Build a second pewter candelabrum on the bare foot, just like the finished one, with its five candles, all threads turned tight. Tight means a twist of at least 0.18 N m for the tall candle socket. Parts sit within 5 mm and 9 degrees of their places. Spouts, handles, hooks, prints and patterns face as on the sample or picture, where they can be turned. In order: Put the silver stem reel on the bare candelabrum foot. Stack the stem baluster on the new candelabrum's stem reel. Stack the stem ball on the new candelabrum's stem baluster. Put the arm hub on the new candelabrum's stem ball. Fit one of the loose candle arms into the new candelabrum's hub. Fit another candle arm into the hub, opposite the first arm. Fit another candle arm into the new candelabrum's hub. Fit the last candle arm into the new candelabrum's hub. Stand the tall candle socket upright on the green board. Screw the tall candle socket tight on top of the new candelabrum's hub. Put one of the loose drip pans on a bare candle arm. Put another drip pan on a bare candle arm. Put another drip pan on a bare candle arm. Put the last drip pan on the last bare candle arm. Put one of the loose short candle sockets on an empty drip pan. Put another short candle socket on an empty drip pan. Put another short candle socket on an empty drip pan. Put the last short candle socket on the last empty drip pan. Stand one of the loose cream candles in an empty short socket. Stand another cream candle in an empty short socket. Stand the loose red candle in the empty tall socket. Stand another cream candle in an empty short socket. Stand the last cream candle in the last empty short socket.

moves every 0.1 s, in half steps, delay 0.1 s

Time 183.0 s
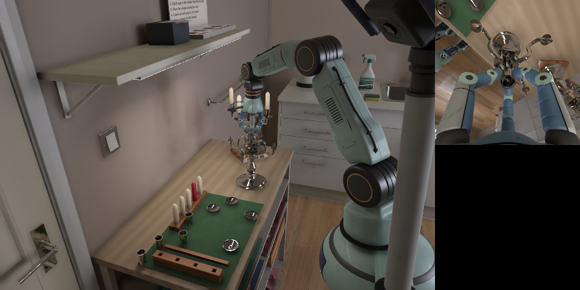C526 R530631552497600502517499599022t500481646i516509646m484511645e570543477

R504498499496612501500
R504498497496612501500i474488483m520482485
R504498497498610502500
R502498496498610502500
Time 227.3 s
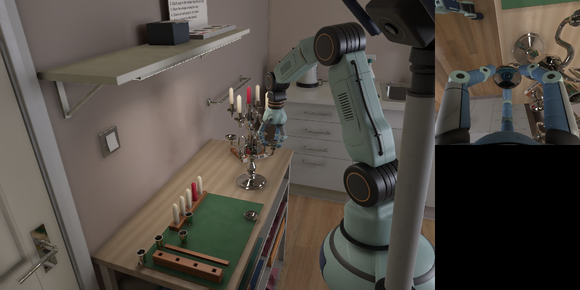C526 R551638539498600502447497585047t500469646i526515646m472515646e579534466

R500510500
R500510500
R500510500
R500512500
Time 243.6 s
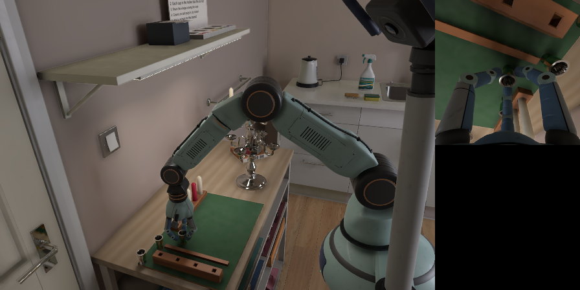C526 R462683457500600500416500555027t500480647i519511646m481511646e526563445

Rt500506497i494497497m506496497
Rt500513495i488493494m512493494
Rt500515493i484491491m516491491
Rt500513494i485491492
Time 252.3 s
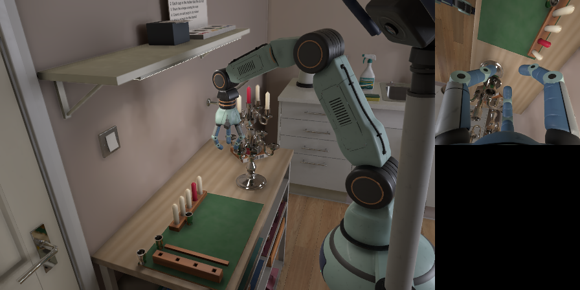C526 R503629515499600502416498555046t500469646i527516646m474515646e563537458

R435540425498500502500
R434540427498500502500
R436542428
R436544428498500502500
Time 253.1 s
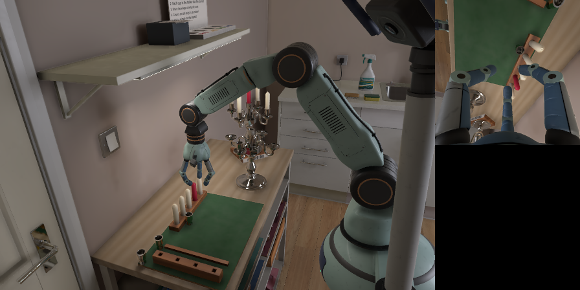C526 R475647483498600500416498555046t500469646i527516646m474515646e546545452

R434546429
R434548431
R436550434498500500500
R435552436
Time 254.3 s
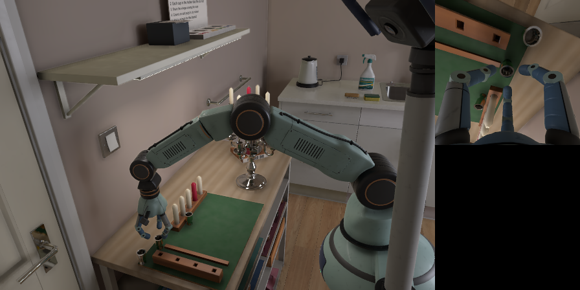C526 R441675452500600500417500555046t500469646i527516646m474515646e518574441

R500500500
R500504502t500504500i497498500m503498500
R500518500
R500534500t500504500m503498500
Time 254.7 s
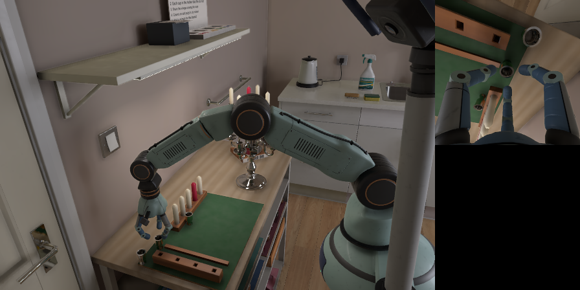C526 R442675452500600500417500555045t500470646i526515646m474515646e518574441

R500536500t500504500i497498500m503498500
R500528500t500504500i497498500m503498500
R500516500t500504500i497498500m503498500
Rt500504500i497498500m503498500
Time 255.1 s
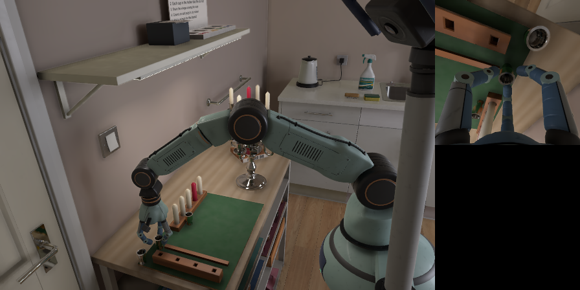C526 R442682452500600500417500555035t500476646i523513646m478513646e517577442

Rt500504500i497498500m503498500
R500500500t500504500i497498500m504498500
Rt500505500i497498500
Rt500499500i497498500m504498500
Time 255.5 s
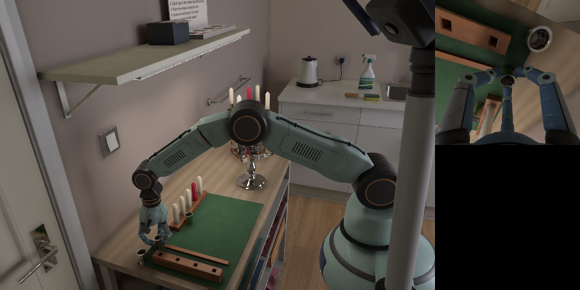C526 R442683452500600500417500555027t500480647i519511646m481511646e517578442

Rt500501500i499500500m501499500
Rt500506497i494497497m507496496
Rt500512495i488494494m512493493
Rt500514493i484491491m516491491
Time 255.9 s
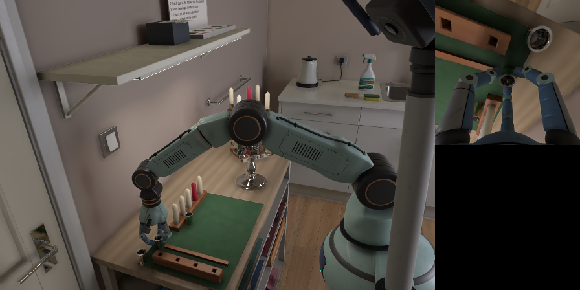C526 R442683452500600500417500555025t500480647i518510646m482510647e517578442

Rt500513494i485491492
hold
Rm514490492
hold
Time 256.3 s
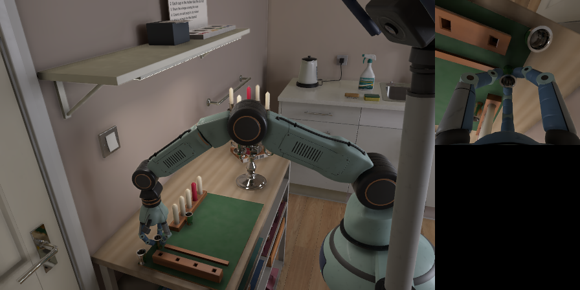C526 R441683452500600500417500555023t500482646i517510646m484510646e516578442

hold
hold
hold
R500482500
R502462502498500500500
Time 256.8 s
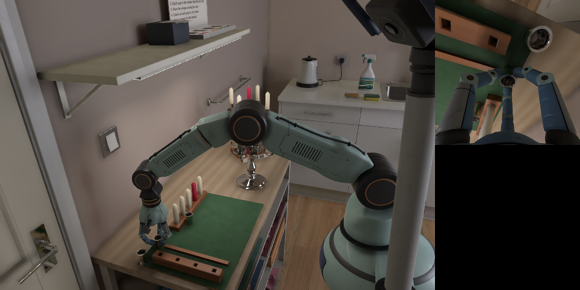C526 R442683452500600500417500555023t500482646i517510646m483510646e516578442

R511442511494500499500
R521430525490500497500
R533420540489500495500
R546422552489500495500
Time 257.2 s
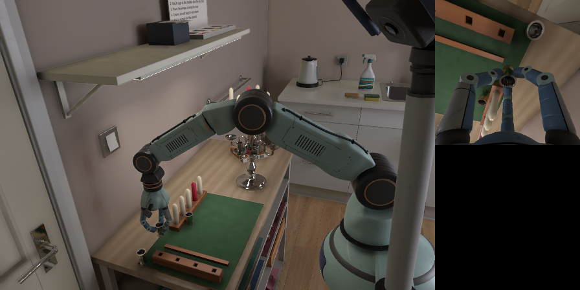C526 R445669456501600495417504555023t500482646i517510646m483510646e520571444

R553426561489500495500
R554432567490500497500
R556438571490500497500
R557442574493500495500
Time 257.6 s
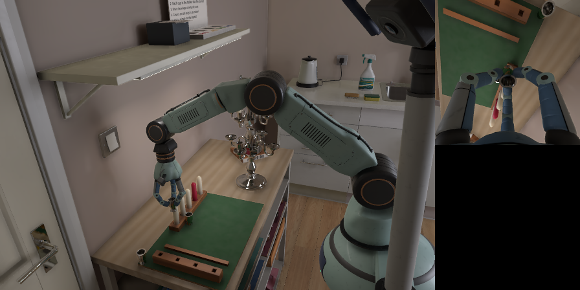C526 R456654469504599487417510554023t500482646i517510646m483510646e529561451

R557448578495500495500
R555452579494500497500
R554456581
R556458583498500498500
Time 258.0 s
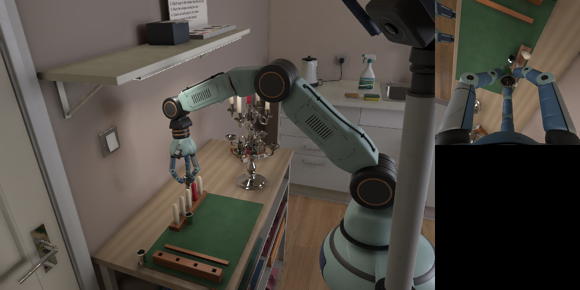C526 R468642486506598482417514554023t500482646i517510646m483510646e537555458

R556462585
R554464587
R552468589
R553470591
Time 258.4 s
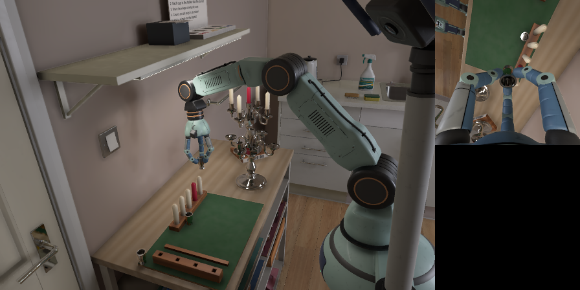C526 R480634505506598482417515554023t500482646i517510646m483510646e544553466

R551474591502498498500
R549476593504500500500
R549480595506500501500
R549482595508500501500
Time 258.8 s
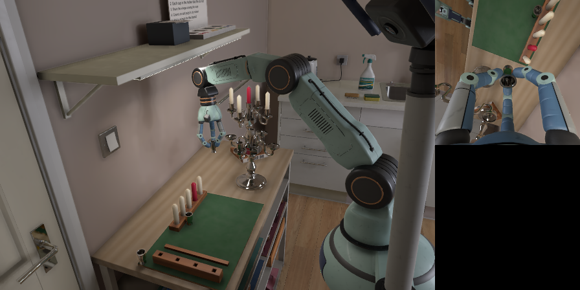C526 R491629525506598483417514554023t500482646i517510646m483510646e548555474

R547486596508500501500
R544488598510500501500
R540494598510500501500
R539498595510500503500
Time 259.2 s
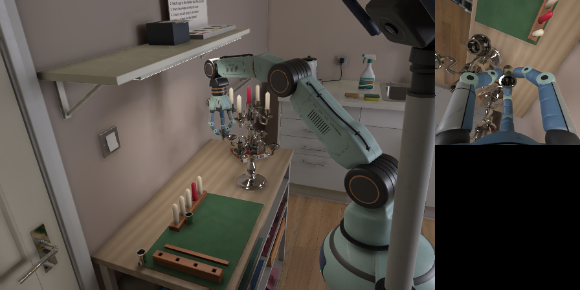C526 R501626547505599489417510554023t500482646i517510646m483510646e551560484

R534504587512500503500
R525506572510500503500
R518506553508500501500
R511506538506500501500m513489492
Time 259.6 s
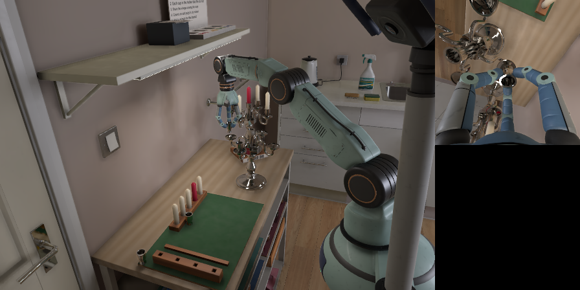C526 R508626564503600496417505555023t500482646i517510646m483510646e554569494

R505504521504500500500
hold
hold
hold
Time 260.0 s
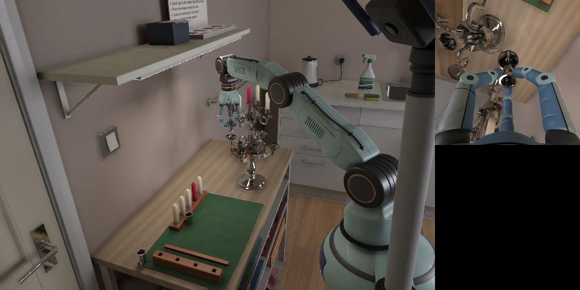C526 R509627568503600498416503555022t500482646i517510646m483509646e554573497

hold
hold
R499500496m514491492
R499502492
R499504490
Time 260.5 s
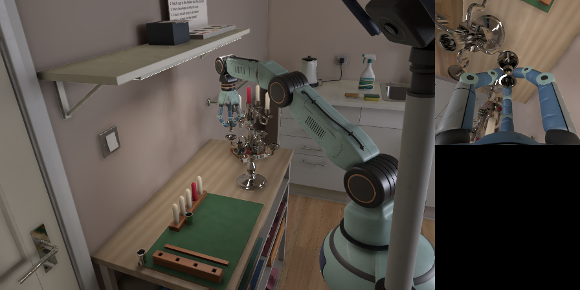C526 R509627568503600498416503555022t500482646i517510646m483509646e554572496

R499506492
R499508494498500498500
R500508496
R500510498
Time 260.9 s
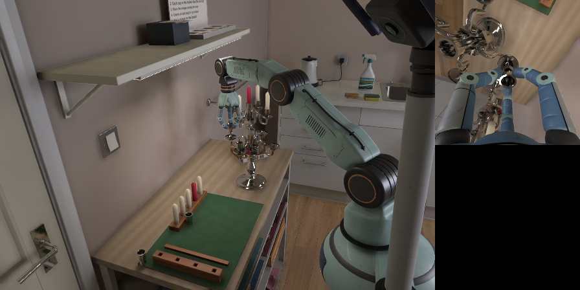C526 R508629566504600497417504555022t500482646i517510646m483510646e554571495

R500510498
R500510498
R500508500
R500510500
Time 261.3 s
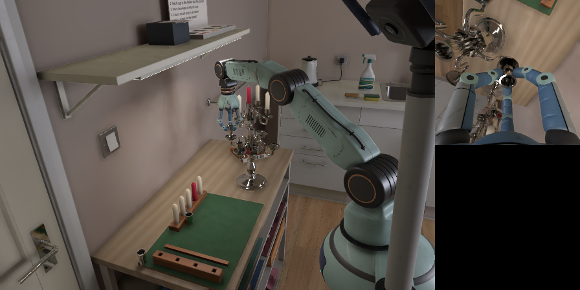C526 R509631566504600497417505555022t500482646i517510646m483510646e554570495

R500510500
R500510500
R500510500
R500510500
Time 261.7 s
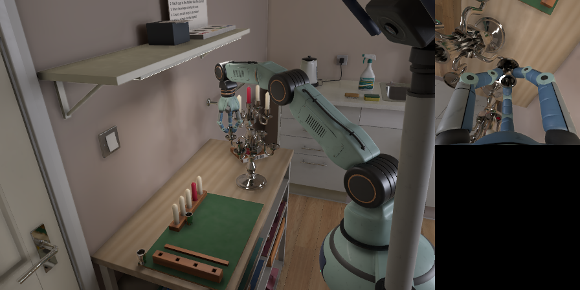C526 R509633566504600497417505555022t500482646i517510646m483510646e554570495

R500510500
R500510500
R500508500
R500500500
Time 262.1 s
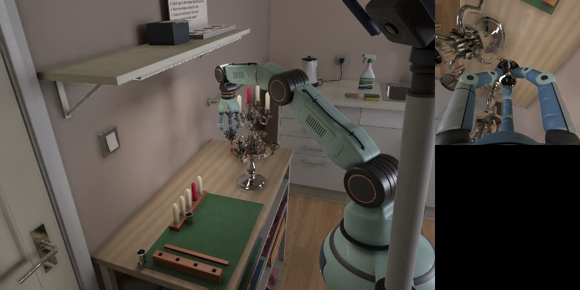C526 R509635566504600497417504555022t500482646i517510645m483509645e554570495

Ri486490492m514491493
R500500500
hold
hold
hold
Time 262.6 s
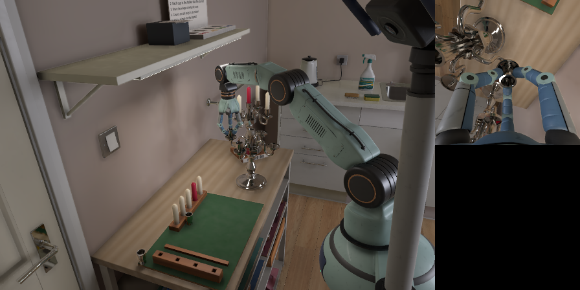C526 R509635566504600497417505555022t500482646i517509645m483510646e554570495

hold
Rt500506498i493495497m507495497
R500498500t500499500i499500500m501500500
Rt500498500i502501500m498501500
Rt500496500i503502500m496502500
Rt500493500i506504500m494503500
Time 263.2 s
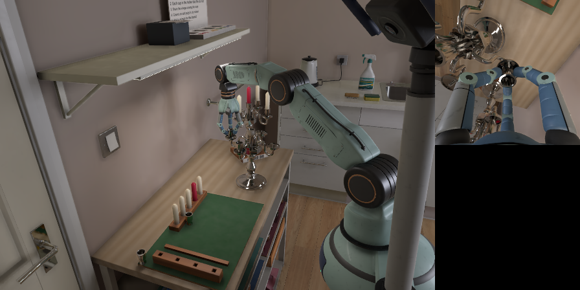C526 R509635566504600497417505555027t500479647i519510646m482511646e554570495

Rt500493500i506504500m494503500
Ri503502500m496502500
R500496500t500495500i504502500m496503500
R500482500
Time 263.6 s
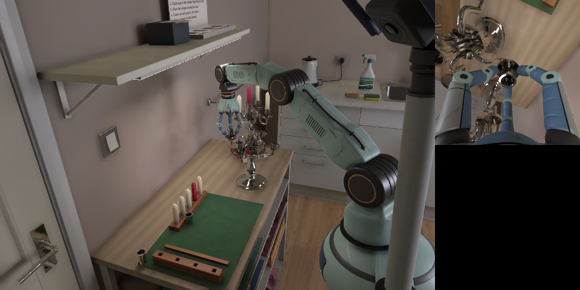C526 R509635566504600497417505555040t500472647i524514646m476514646e554570495

R498466500
R496460500
R493464493
R483474476
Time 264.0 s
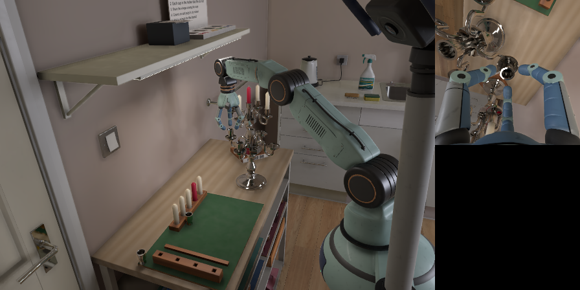C526 R508628565504600497417504555046t500469647i527515646m474516646e554570495

R471486454500500502500
R458498434502502502500
R449508419502502502500
R444514413501502504500
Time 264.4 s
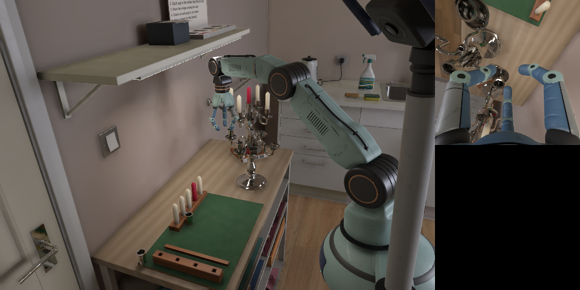C526 R501626554502600498417503556046t500469647i527515646m474516646e552563488

R443518410501502504500
R443524410502502502500
R445526411502502502500
R444528413
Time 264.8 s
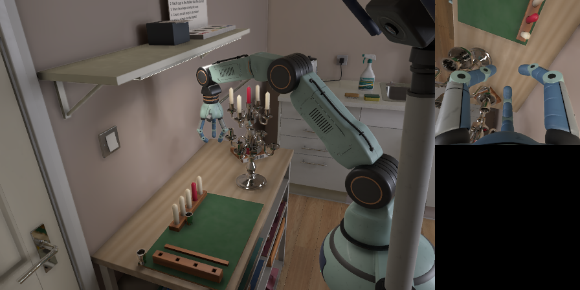C526 R489630535500600500418500557046t500469647i527515646m474516646e550555476

R444528413500502502500
R444530413500502502500
R442532412
R442534412500502502500
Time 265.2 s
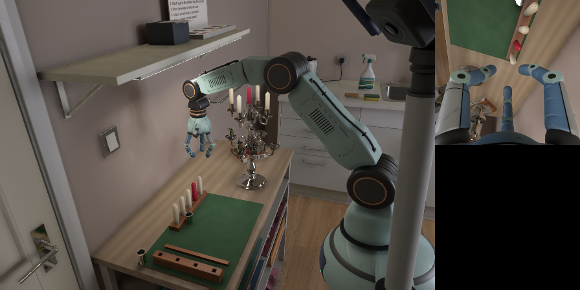C526 R477637516499600500419499558046t500469647i527515646m474516646e546552467

R444534413
R446534415500502502500
R446536415
R446538413
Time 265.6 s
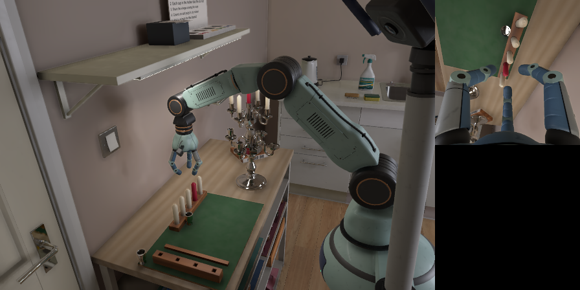C526 R464644497498600501419498559046t500469647i527515646m474516646e540554460

R446536415500502502500
R446538415
R446540415
R446542415500502500500
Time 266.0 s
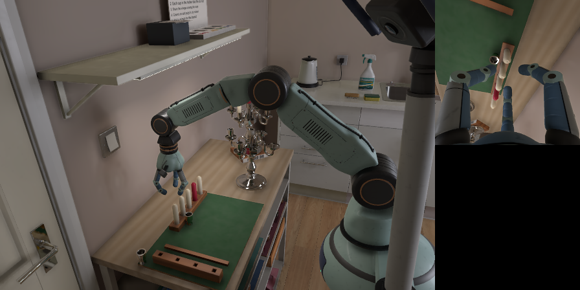C526 R453653478498600501420498560046t500469647i527515646m474516646e532558453

R448542415
R448544413
R450544415498500500500
R452546415498502500500
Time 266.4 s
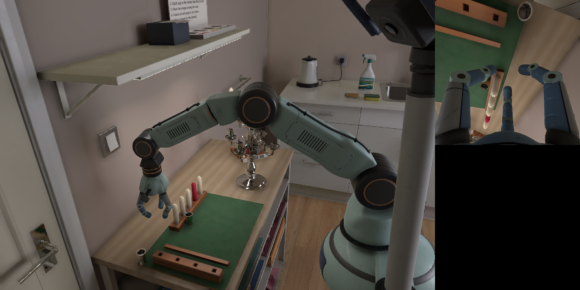C526 R441662459499600501421498561046t500469647i527515646m474516646e523567445

R456546418
R462542429500500500500
R471536442
R481530455498502500500
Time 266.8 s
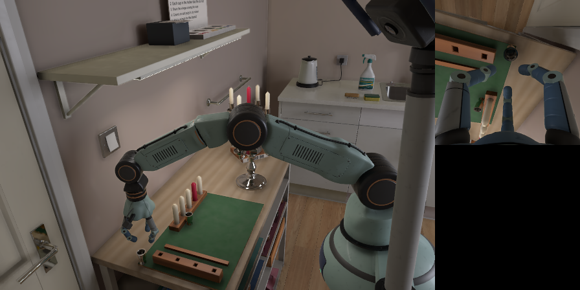C526 R433671443500600501421499561046t500469647i527515646m474516646e515579437

R488520468
R494512483
hold
hold
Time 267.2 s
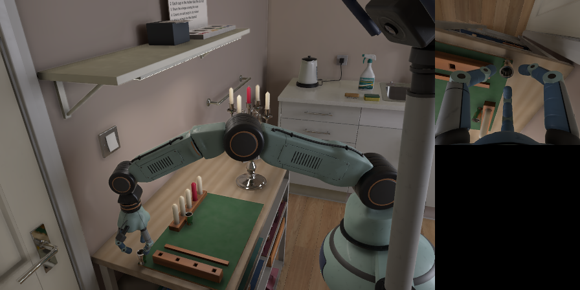C526 R430675437500600500422500562046t500469647i527515646m474516646e513584433

hold
R500516502t500505500i496498500m503498500
R500534502
R500538500t500505500m503498500
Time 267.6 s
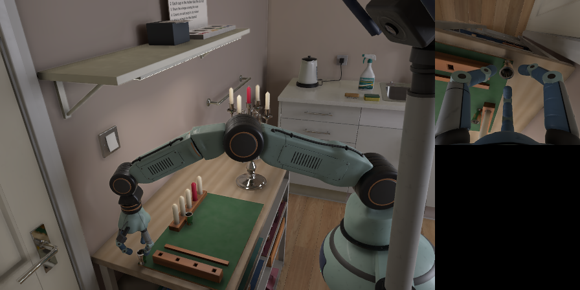C526 R430678437500600500422500562042t500471647i525514646m475515646e512585434

R500528500t500505500i496498500m503498500
R502516500t500505500m503498500
Rt500505500i497498500m503498500
Rt500505500i497498500m503498500
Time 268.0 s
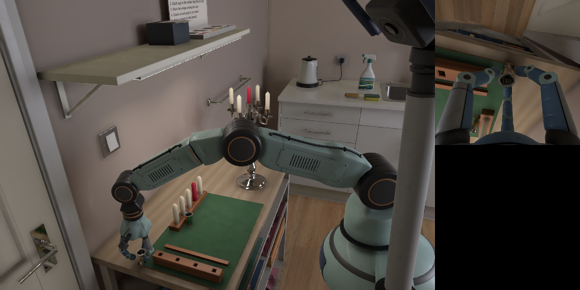C526 R431683437500600500422500562032t500478647i521512646m478513646e511588434

Rt500500499i497498501m503498501
Rt500499500i496498501m503498501
Ri496498500m504498500
Ri498500499m501499499
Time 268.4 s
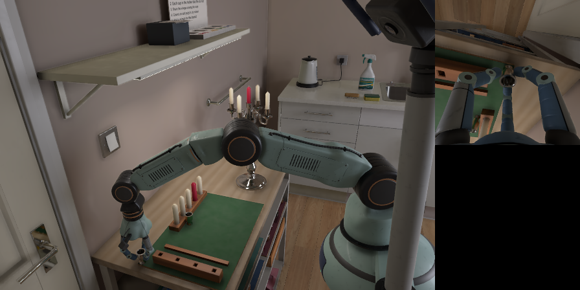C526 R431683437500600500422500562027t500479646i519510647m481511647e511588434

Rt500505498i493496496m507496496
Rt500510496i487493493m513493493
Rt500513494i483491491m517491491
hold
